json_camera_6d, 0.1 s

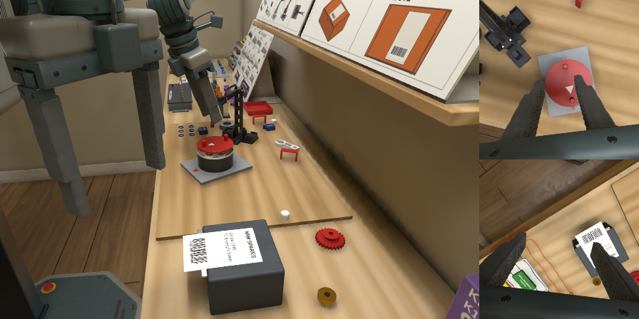R -131 20 358, 0 88 47, 51 -41 76, 97. L -71 -112 800, 27 76 59, 51 41 -76, 46. Camera 433, 0 -88 -47
{"right": {"position": [-0.131, 0.020, 0.358], "rotation": [-0.862, -0.239, 0.448, 0.508, -0.410, 0.758], "gripper": 0.097}, "left": {"position": [-0.071, -0.112, 0.800], "rotation": [0.819, -0.503, 0.274, 0.505, 0.409, -0.760], "gripper": 0.046}}

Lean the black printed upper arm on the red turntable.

{"right": {"position": [-0.131, 0.020, 0.358], "rotation": [-0.862, -0.238, 0.448, 0.508, -0.410, 0.758], "gripper": 0.097}, "left": {"position": [-0.054, -0.152, 0.808], "rotation": [0.712, -0.594, 0.375, 0.654, 0.366, -0.662], "gripper": 0.034}}
